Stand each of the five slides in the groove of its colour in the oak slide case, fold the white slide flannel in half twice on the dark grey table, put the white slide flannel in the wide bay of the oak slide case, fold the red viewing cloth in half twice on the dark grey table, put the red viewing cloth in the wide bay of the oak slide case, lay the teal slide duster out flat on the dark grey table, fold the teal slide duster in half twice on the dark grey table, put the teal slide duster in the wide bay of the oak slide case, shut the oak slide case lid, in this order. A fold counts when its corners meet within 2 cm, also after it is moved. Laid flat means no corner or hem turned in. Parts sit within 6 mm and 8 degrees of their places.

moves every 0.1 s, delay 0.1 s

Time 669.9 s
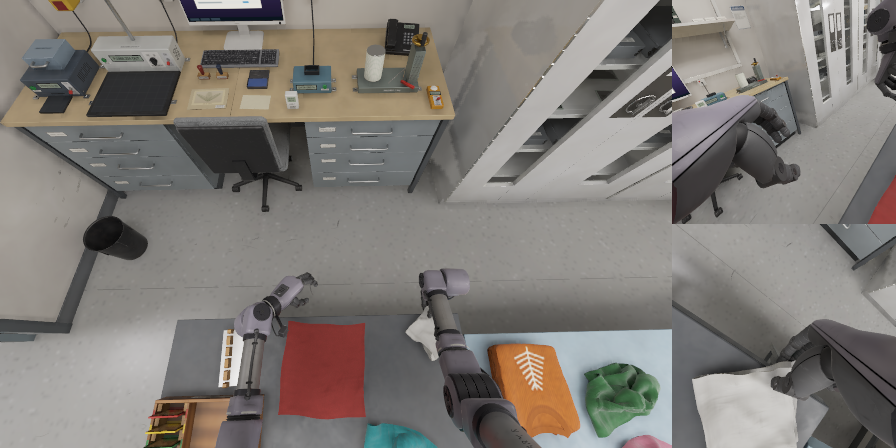C567 R584744270501571429498571571017t517534625i522566626m505566625r489541566l473538560e568652219 L479723284547588510461530413043t515482624i523424625m505424625r489460566l473463559e453653187

R499498498509500500500
R499498497511500500500
R500498500512500500500
R500498500512500501500
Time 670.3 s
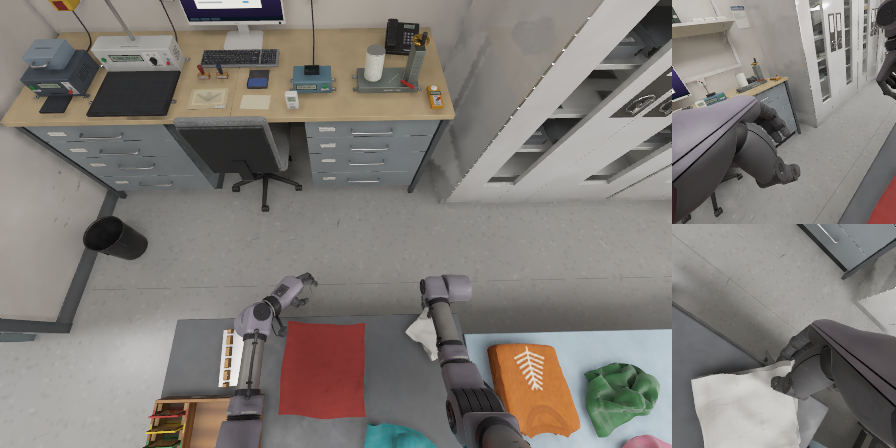C567 R583743270502578437498563578017t517534625i522566626m505566625r489541566l473538560e569653211 L479723284547588510461530413043t515482624i523424625m505424625r489460566l473463559e453653187

R500498499512500501500
R500498499512500500500
R500498500511500500500
R500498500511500500500
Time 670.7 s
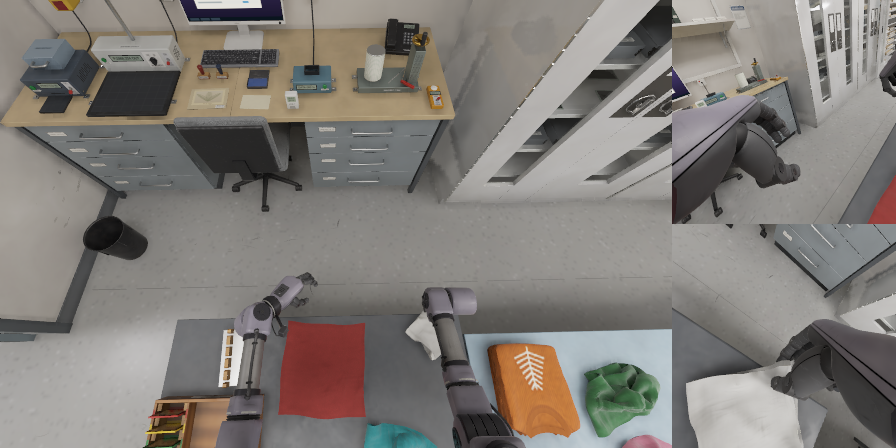C567 R583743270501588452498548588017t517534625i522566626m505566625r489541566l473538560e570653201 L479723284547588510461530413043t515482624i523424625m505424625r489460566l473463559e453653187

R501498499511500501500
R500499499507500501500
hold
hold
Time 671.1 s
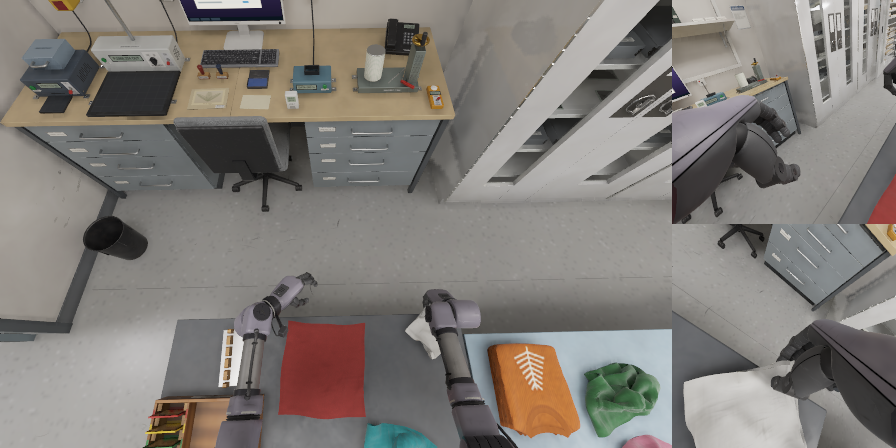C567 R584742270501594465497535594017t517534625i522566626m505566625r489541566l473538560e571653193 L479723283547588510461530413043t515482624i523424625m505424625r489460566l473463559e453653187

R500500500
hold
hold
hold
Rt498503500i500495500m500497500
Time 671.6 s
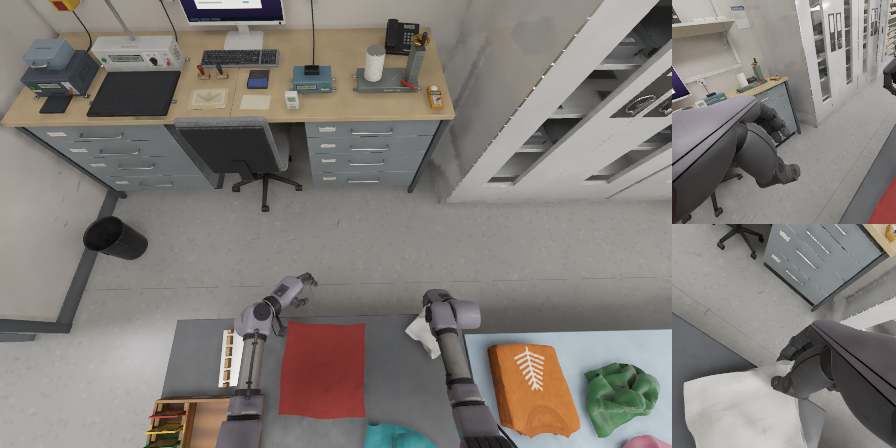C567 R583742271500594465497535594017t517535625i522566626m505566625r489541566l473538560e571653193 L479723284547588510461530413043t515482624i523424625m505424625r489460566l473463559e453653187

Rt498505500i499494500m500495500
Ri499494500m500495500
Rt500506500i499493500m500495500
Rt500506499i499493499m500495500
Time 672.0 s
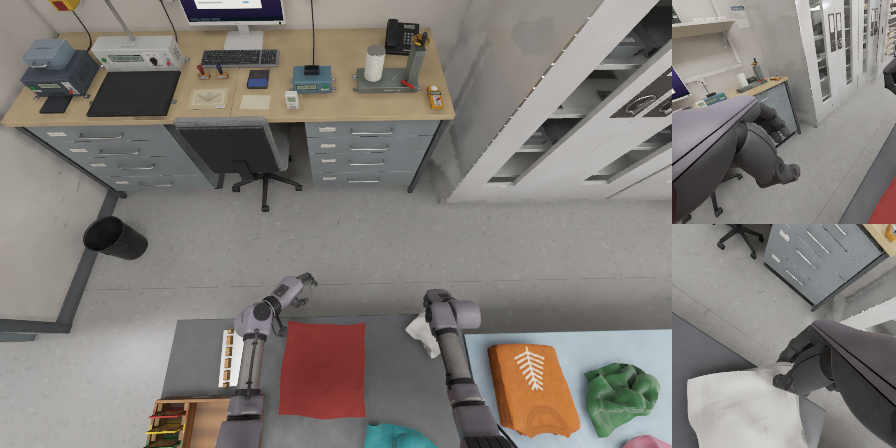C567 R583742271500594465497535594008t515538625i522560626m505561625r489541566l473538560e571653193 L479723284547588510461530413043t515482624i523424625m505424625r489460566l473463559e453653187

Rt500508499i499492499m500495500
Rt500503499i499493499m500495500
Ri499493499m500494500
Ri499492498m500494499
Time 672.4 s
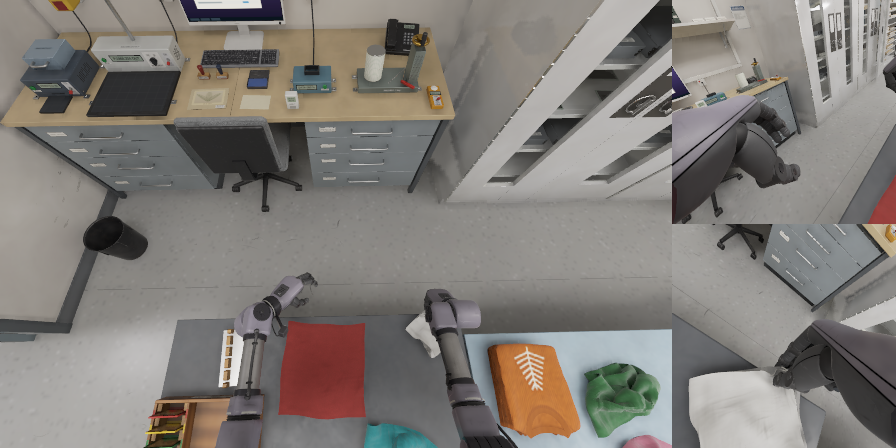C567 R583742271500594465497535594003t514538626i521555626m505556626r489541566l473538560e571653193 L479723284547588510461530413043t515482624i523424625m505424625r489460566l473463559e453653187

Ri499493498m500493499
Rm500493499
Rt501507498i500497499m500498499
Rt502516496i499493498m500495497r500500499l500500499
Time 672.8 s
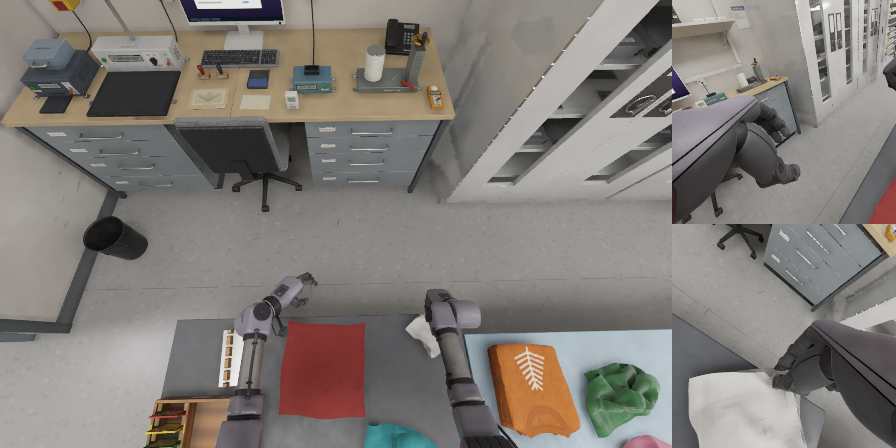C567 R583742271500594465497535594002t514535626i521552626m505551627r489541566l473538560e571653193 L479723284547588510461530413043t515482624i523424625m505424625r489460566l473463559e453653187

Rt503524492i499490496m500492495r500500497l500500497
Rt503527490i499487495m500489494
Rr500500497l500500498
Rr500500497l500500498
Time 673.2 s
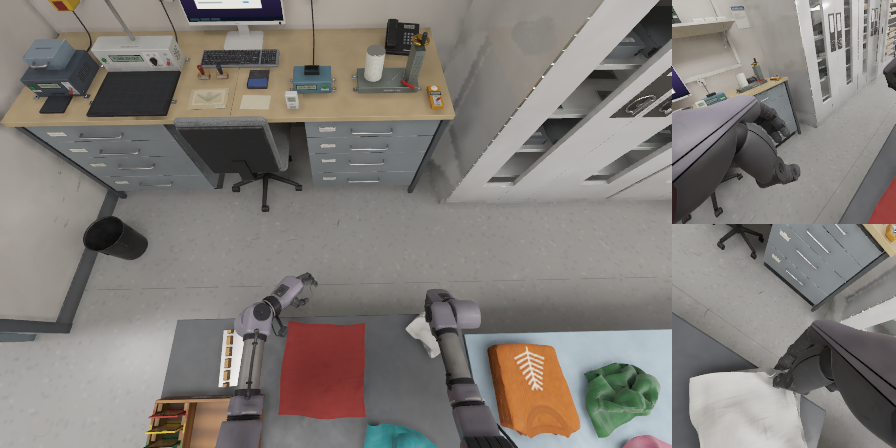C567 R583742271500594465497535594000t514537626i521552626m505552626r489541563l473538557e571653193 L479723284547588510461530413043t515482624i523424625m505424625r489460566l473463559e453653187

Rt503527490l500500498
R500500500r500500497l500500498
Rl500501498
R500500500i499486495r500501497l500501498
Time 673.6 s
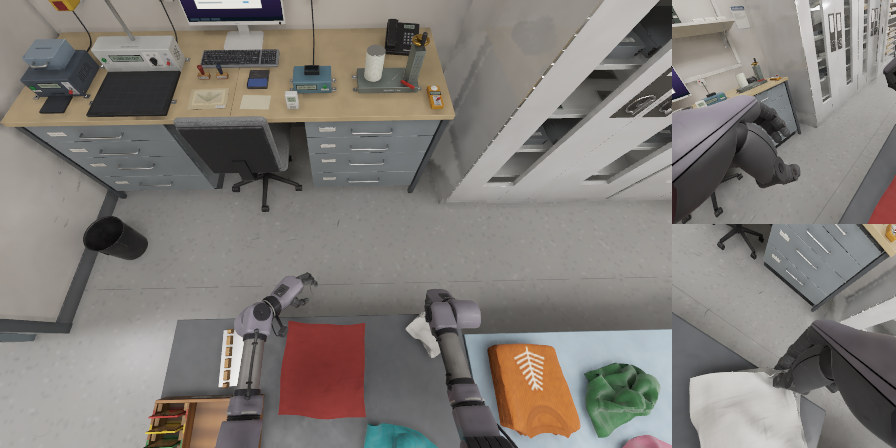C567 R583742271500594465497535594000t514537626i521552626m505552626r489541559l473538554e571653193 L479723284547588510461530413043t515482624i523424625m505424625r489460566l473463559e453653187

R500499500l500501498
Rr500501498l500501498
Rr500501499
Rm500489494r500501499l500501499
hold
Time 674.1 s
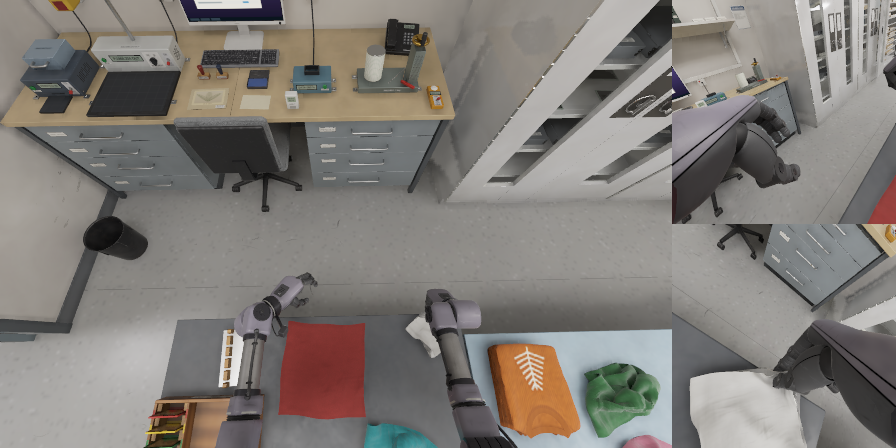C567 R583741271500594465497535594000t514536626i521551626m505552626r488543556l472540551e572653193 L479723284547588510461530413043t515482624i523424625m505424625r489460566l473463559e453653187

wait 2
Rt498498499i500504501m500504500
hold
Rm500504500
Rt499500499m500504500
Ri500504501m500504500
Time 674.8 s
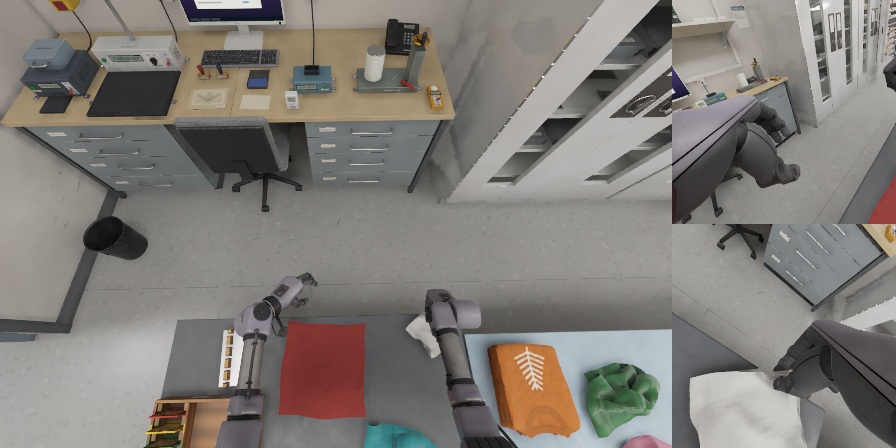C567 R583741271500594465497535594005t512534625i521551626m505555626r488543556l472540551e572653193 L479723284547588510461530413043t515482624i523424625m505424625r489460566l473463559e453653187

Rm500504500
Rm500504499
Ri500504501m500504499
Rm500504499
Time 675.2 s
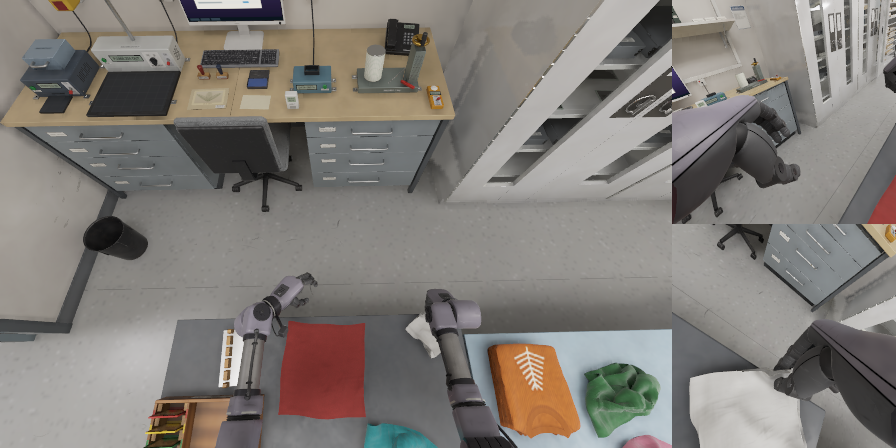C567 R583741271500594465497535594007t512534625i521552626m505560626r488543556l472540551e572653193 L479723284547588510461530413043t515482624i523424625m505424625r489460566l473463559e453653187

Ri500504501m500505500
Ri500504501m500506501
Rm500506501
Ri500504501m500506501
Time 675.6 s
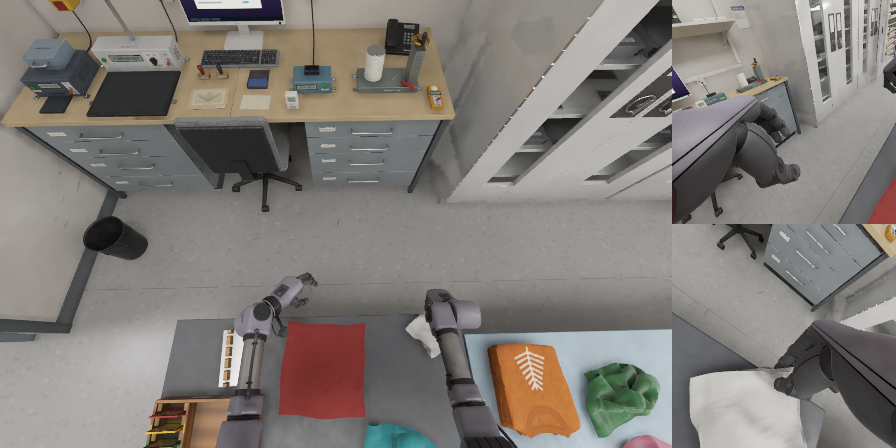C567 R583741271500594465497535594012t512534625i521555627m505567625r488543556l472540551e572653193 L479723284547588510461530413043t515482624i523424625m505424625r489460566l473463559e453653187

Ri500504501m500506501
Rm500506500
Ri500504501m500506500
Ri500504501m500506500
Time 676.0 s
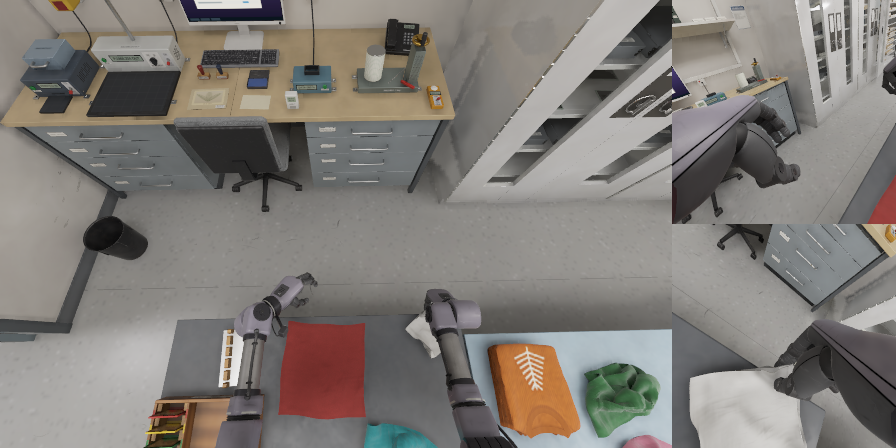C567 R583741271500594465497535594018t512534625i522560628m505574626r488543556l472540551e572653193 L479723284547588510461530413043t515482624i523424625m505424625r489460566l473463559e453653187

Rm500506500
Ri500504501m500506500
Ri500504500m500506499
Ri500504500m500506499
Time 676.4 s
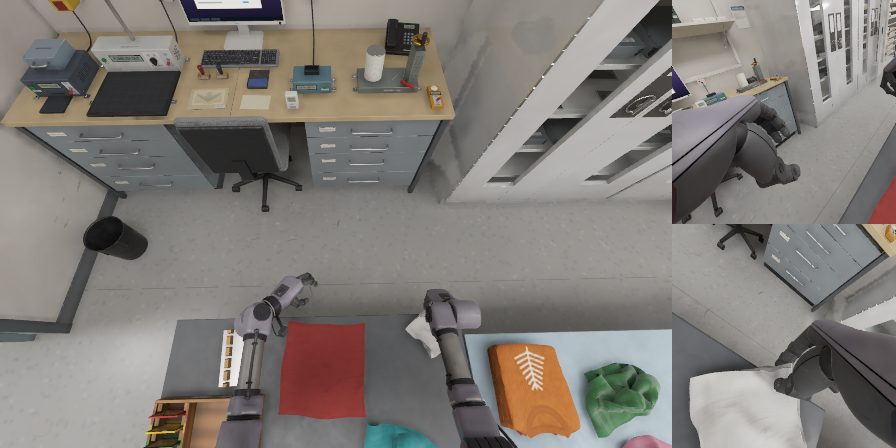C567 R583741271500594465497535594024t512534625i522565629m505582626r488543556l472540551e572653193 L479723284547588510461530413043t515482624i523424625m505424625r489460566l473463559e453653187

R500499500m500506499
Ri500504501m500505500
hold
R500499500i500504500
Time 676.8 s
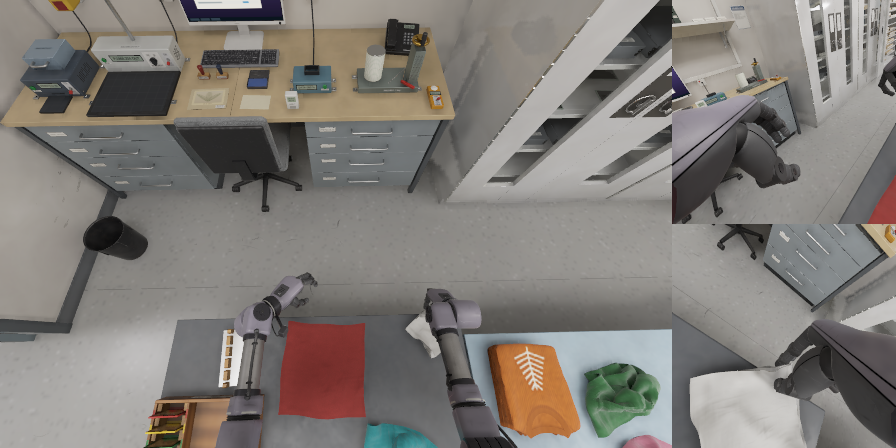C567 R583741271500594465497535594028t512534625i522565629m505590625r488543556l472540551e572653193 L479723284547588510461530413043t515482624i523424625m505424625r489460566l473463559e453653187

R500498499i500504500
R500497499i500504500
R500496498i500504500
R500495498i500504500
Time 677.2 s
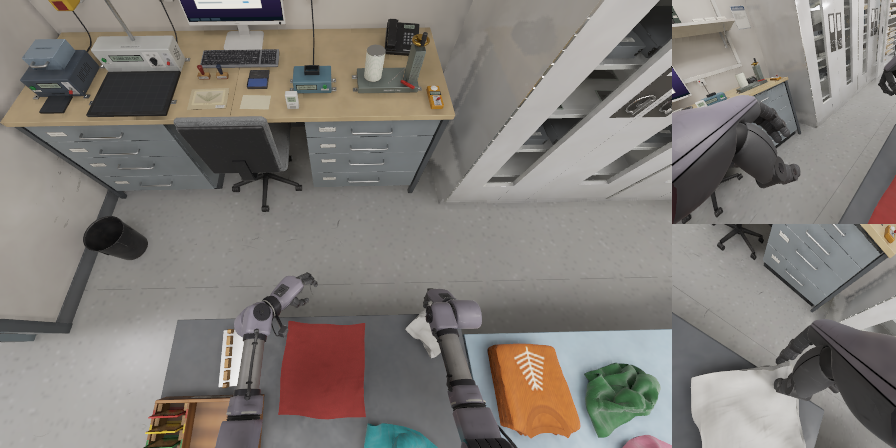C567 R583740270500594465497535594031t512534625i522570629m505591625r488543556l472540551e572652192 L479723284547588510461530413043t515482624i523424625m505424625r489460566l473463559e453653187

R500496499i500504500
R500496499i500504500
R500496499i500504500
Ri500504500
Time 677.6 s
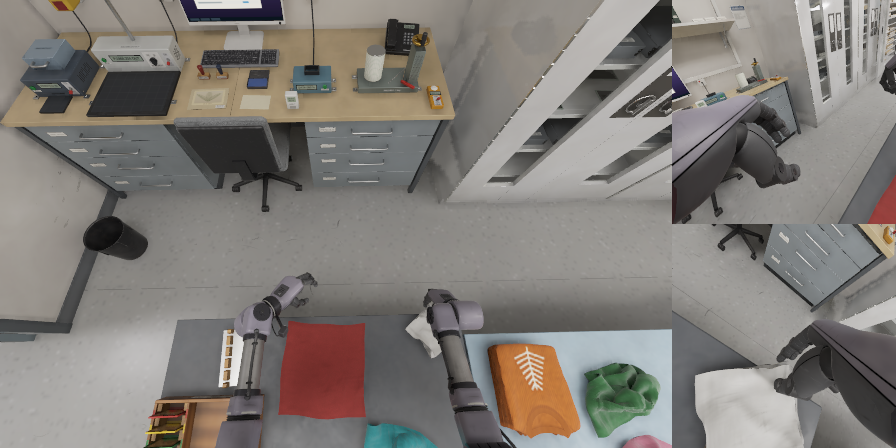C567 R583739270500594465497535594034t512534625i523575629m505591625r488543556l472540551e572652191 L479723284547588510461530413043t515482624i523424625m505424625r489460566l473463559e453653187

Ri500504500
Ri500504500
Ri500504500
Ri500504500
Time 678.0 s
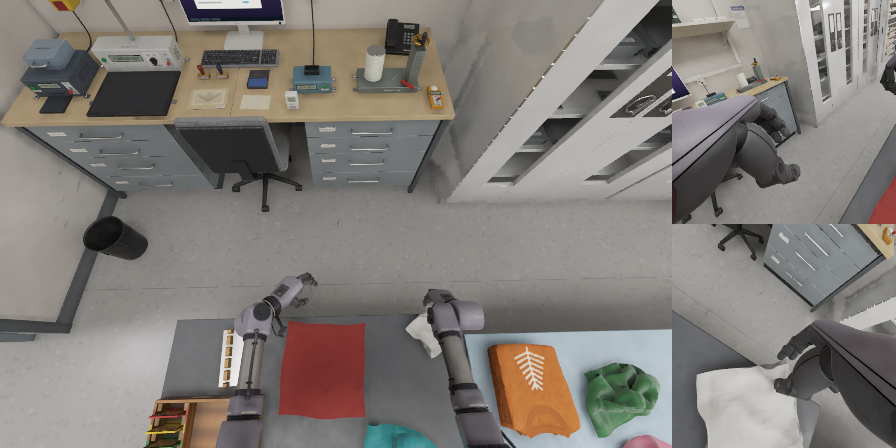C567 R583738270500594465497535594036t512534625i523580629m505591625r488543556l472540551e572652190 L479723284547588510461530413043t515482624i523424625m505424625r489460566l473463559e453653187

Ri500504500
Ri500504500
Ri500504500
R500501501498500500500i500504500
R500503503495500499500i500504500
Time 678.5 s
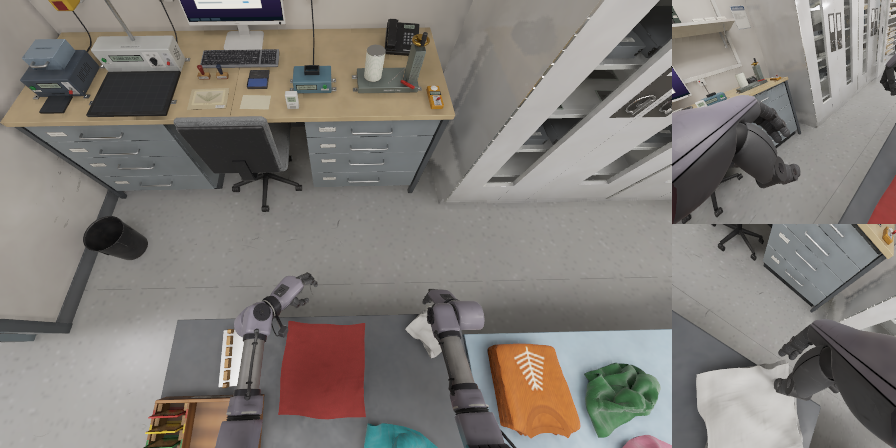C567 R583738269500594465497535594040t512534625i524587629m505591625r488543556l472540551e572652191 L479723284547588510461530413043t515482624i523424625m505424625r489460566l473463559e453653187

R499504506492500499500i500504499
R499504506491500500500i500504499
R499503504490500500500
R500504502490500500500i500504500
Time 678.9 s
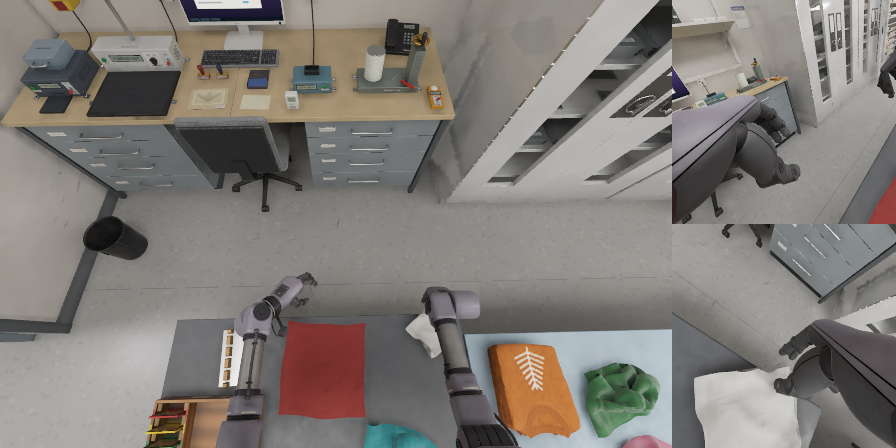C567 R583740271501589454498546589041t512534625i524589629m505591625r488543556l472540551e571653198 L479723284546588510461530413043t515482624i523424625m505424625r489460566l473463559e454653187

R500505502490500500500
R500505501490500500500i500504499
R500505500489500499500i500504499
R500505500489500499500i500504499
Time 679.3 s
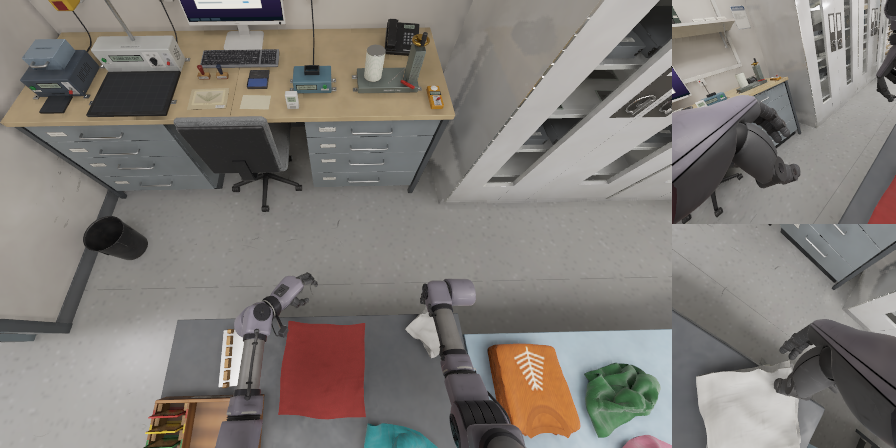C567 R583741271501581441498559581043t512534625i525593628m505591625r488543556l472540551e570653207 L479723284546588510461530413043t515482624i523424625m505424625r489460566l473463559e453653187

R500505501489500500500i500504499
R500505501490500500500i500504499
R500504501492500500500i500504499
Ri500504499
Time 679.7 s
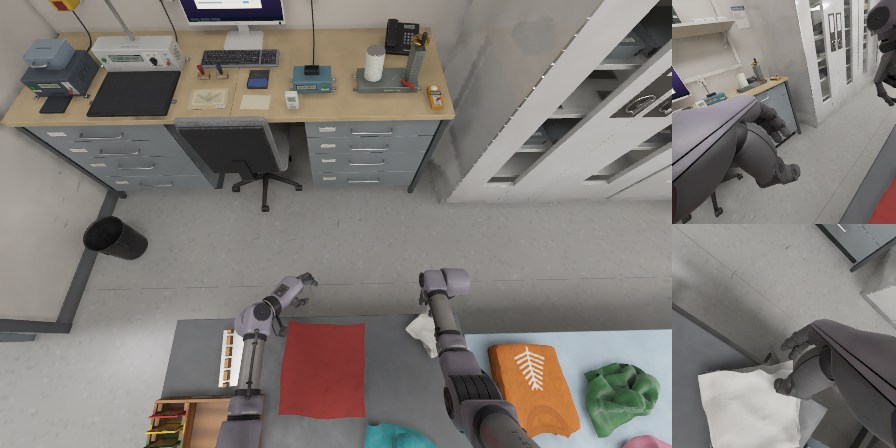C567 R583743271501571429498571571046t512534625i525598626m505591625r488543556l472540551e568652219 L479723284546588510461530413043t515482624i523424625m505424625r489460566l473463559e453653187

Ri500503499
Ri500502499
hold
Ri500499500
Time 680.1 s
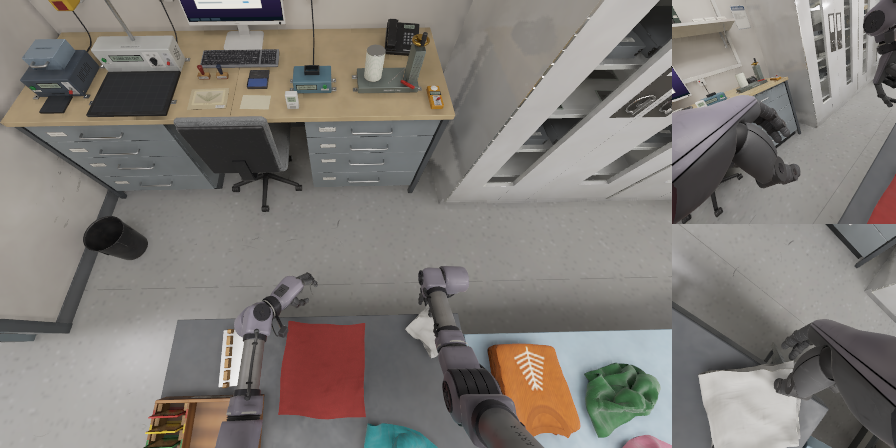C567 R583743271501569428498572569047t512534625i526602625m505591625r488543556l472540551e568652221 L479723284547588510461530413043t515482624i523424625m505424625r489460566l473463559e453653187

Ri500497501
Ri500498500m500492500
Ri499491502m500494501
Ri499491501m500495501
Ri499491501m500495501
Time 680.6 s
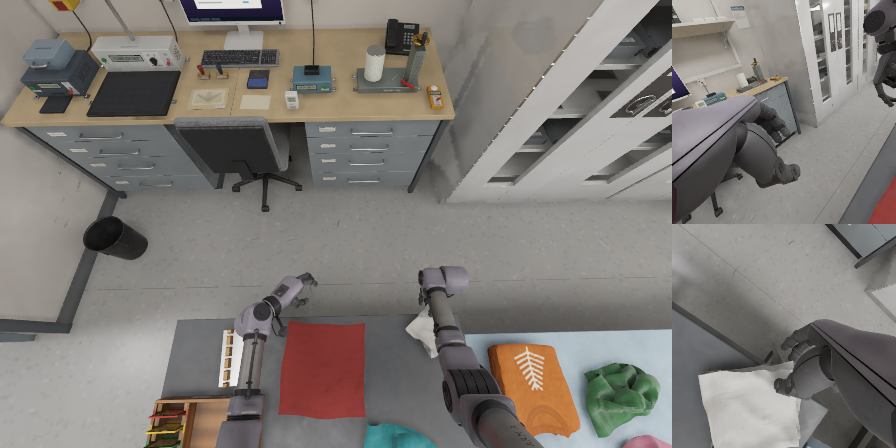C567 R583743271501569428498572569042t512534625i525597626m505585626r488543556l472540551e568652221 L479723284547588510461530413043t515482624i523424625m505424625r489460566l473463559e453653187

Ri499491501m500494501
Ri499491500m500494500
Ri499491500m500494500
Ri499491500m500493500
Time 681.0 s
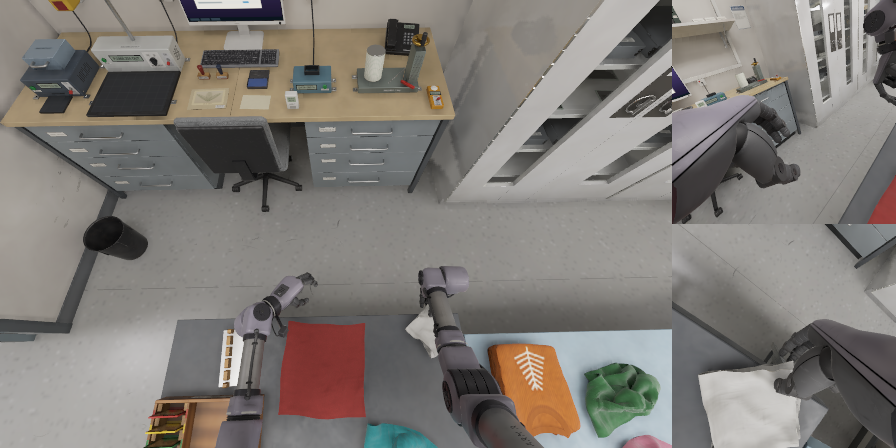C567 R583743271501569428498572569033t512534625i524584627m505579627r488543556l472540551e568652221 L479723284547588510461530413043t515482624i523424625m505424625r489460566l473463559e453653187

Ri499491500m500494500
Ri499491499m500493499
Ri499491499m500493499
Ri499492499m500493499
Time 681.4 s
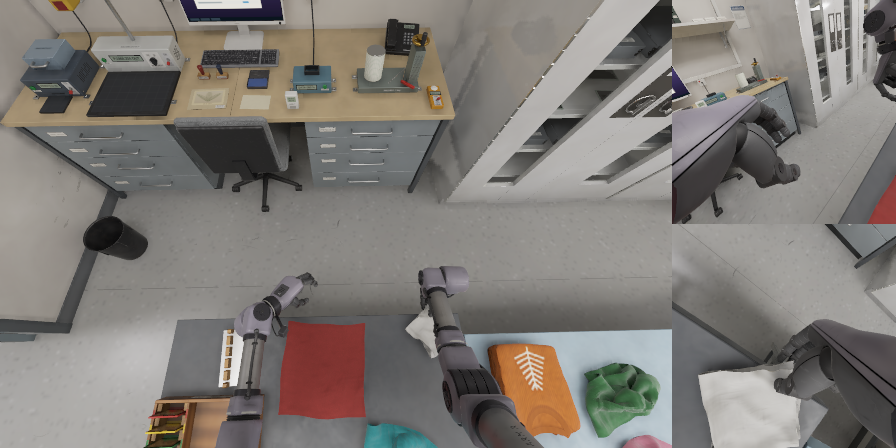C567 R583743271501569428498572569022t512534625i523573627m505571627r488543556l472540551e568652221 L479723284547588510461530413043t515482624i523424625m505424625r489460566l473463559e453653187

Ri499494499
hold
hold
hold
hold
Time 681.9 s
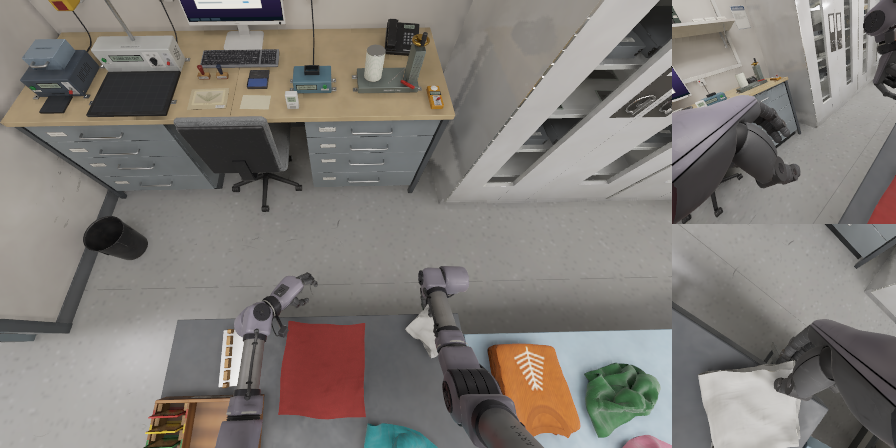C567 R583743271501569428498572569015t512534625i522564626m505564626r488543556l472540551e568652221 L479723284547588510461530413043t515482624i523424625m505424625r489460566l473463559e453653187

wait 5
R500498500
hold
R500498500
hold
hold
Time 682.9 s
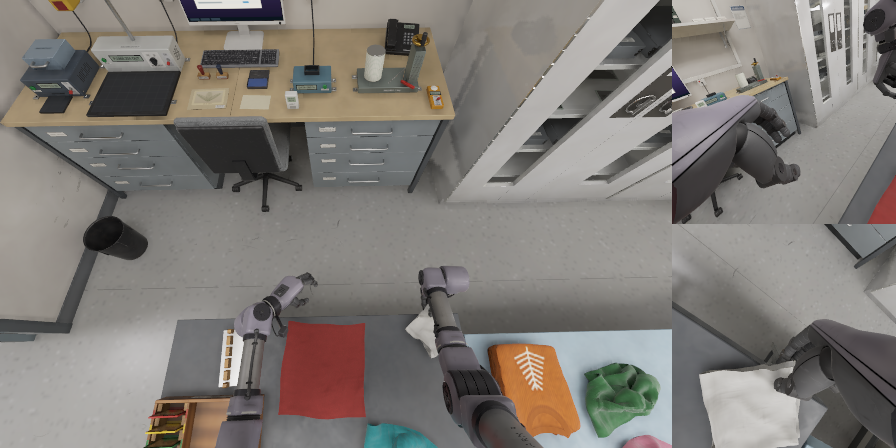C567 R583743271501569428498572569015t512534625i522564626m505564626r488543556l472540551e568652221 L479723284547588510461530413043t515482624i523424625m505424625r489460566l473463559e453653187

hold
Rt503504500i500496500m500496500r500497510l501498508
Rt503506500i499494500m500494500
Ri499494500m500494500
Rt501505500i499494500m500494500
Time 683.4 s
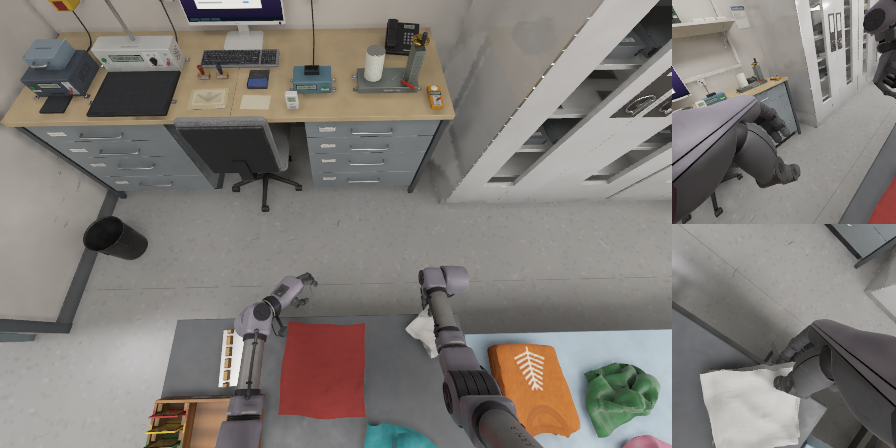C567 R583743271501569428498572569008t514537625i522561626m505560626r489540564l473538557e568652221 L479723284547588510461530413043t515482624i523424625m505424625r489460566l473463559e453653187

Rt501506500i499494500m500494500
Rt501507499i499493499m500494499
Rt501505499i499492499m500493499
R500500499t501503499i499491498m500492499
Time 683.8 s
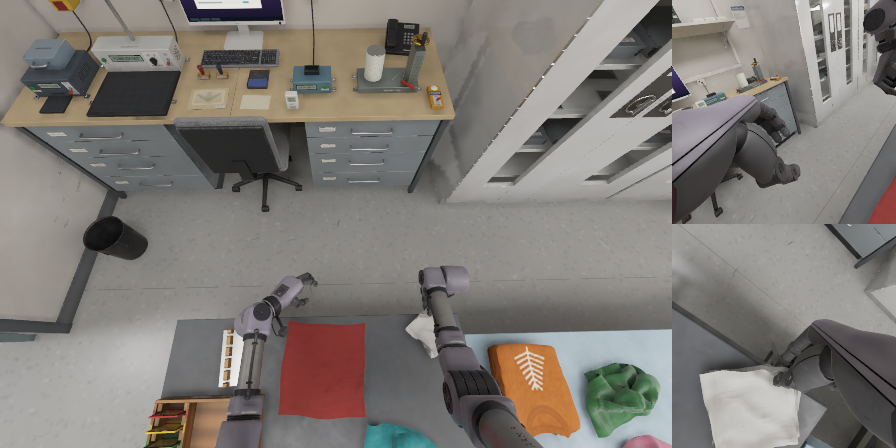C567 R583742271501569428498572569002t514539626i521556627m505555627r489540566l473538559e568652221 L479723284547588510461530413043t515482624i523424625m505424625r489460566l473463559e453653187

Ri500496498m500492498
Rt502516496i499492498m500495497
Rt502518495m500494496r500501498l500500499
Rl500500498
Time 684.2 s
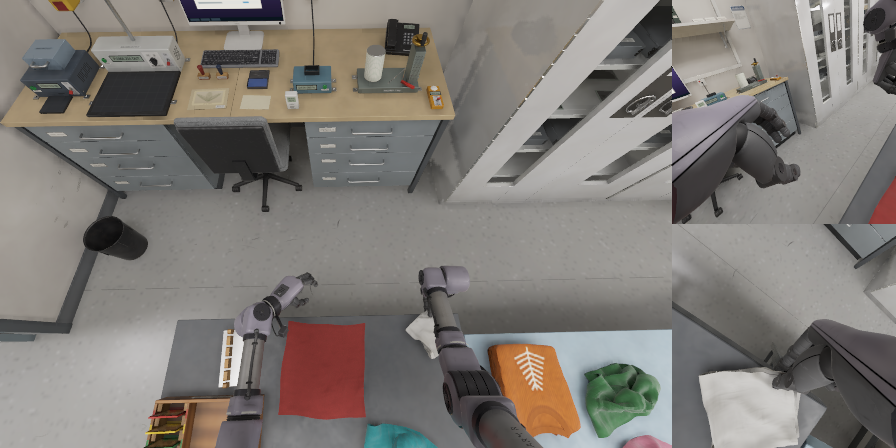C567 R583742271501569428498572569002t514535626i521552626m505552627r489540566l473538559e568652221 L479723284547588510461530413043t515482624i523424625m505424625r489460566l473463559e453653187

Rr500500497l500500497
Rr500500498
R500499500
R500496500502499500500
